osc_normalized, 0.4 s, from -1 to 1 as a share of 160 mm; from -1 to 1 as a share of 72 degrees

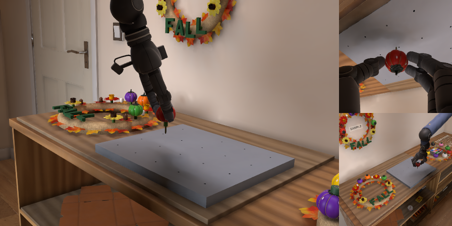R 609 -363 160, 24 -27 -93, 75 67 0, 40, tips 0 -31 176, 15 31 178, -15 30 178. Camera -161 -802 372, 85 47 -24, 49 -87 3

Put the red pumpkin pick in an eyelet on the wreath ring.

[0.380, 0.622, 0.050, 0.006, -0.001, 0.006, 0.68, 0.000, 0.000, 0.000, 0.000, 0.000, 0.000, 0.000, 0.000, 0.000]
